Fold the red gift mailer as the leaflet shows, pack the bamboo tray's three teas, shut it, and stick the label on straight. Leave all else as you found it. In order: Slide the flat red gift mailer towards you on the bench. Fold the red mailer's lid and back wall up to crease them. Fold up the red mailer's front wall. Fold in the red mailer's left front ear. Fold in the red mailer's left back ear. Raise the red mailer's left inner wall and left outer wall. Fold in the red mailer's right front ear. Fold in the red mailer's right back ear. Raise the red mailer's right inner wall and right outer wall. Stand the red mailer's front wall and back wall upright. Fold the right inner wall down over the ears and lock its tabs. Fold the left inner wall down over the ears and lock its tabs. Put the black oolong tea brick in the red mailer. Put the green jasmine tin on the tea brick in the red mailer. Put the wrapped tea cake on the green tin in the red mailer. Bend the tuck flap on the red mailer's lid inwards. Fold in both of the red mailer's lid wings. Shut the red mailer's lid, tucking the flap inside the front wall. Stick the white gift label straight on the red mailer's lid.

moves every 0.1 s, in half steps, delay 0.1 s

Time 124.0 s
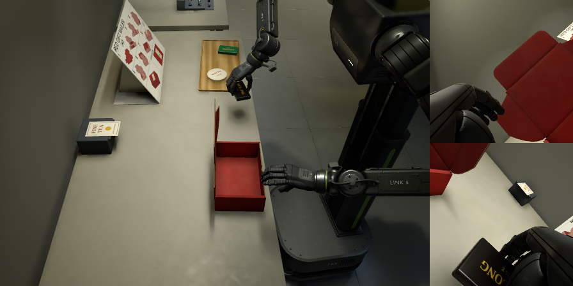C546 R524717526499600501404500472051t512508605i517571606m503572605r489571602l477568592e556638599 L538701402435574516572567482060t512497604i517425605m503425605r490424602l477423591e653662380

R527490369498446500500e424508418
R525490369500446500500e424504408
R520490367500448500500e427504402
R516492368500448500500e431498396
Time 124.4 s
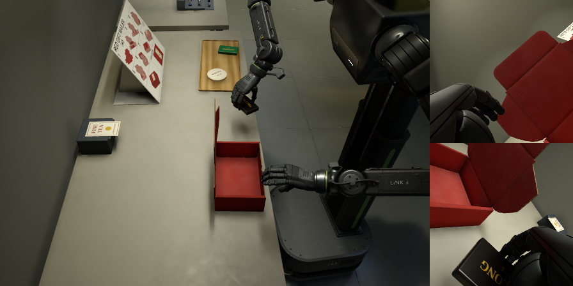C546 R528716505500600500416500445051t512508605i517571606m503572605r489571602l477568592e544640586 L539701402435574516572567482060t512497604i517425605m503425605r490424602l477423591e654662380

R510492368498446500500e437490394
R500496368498446500500e443484385
R491498370498446500500e449476381
R481502370498448500500e455468375
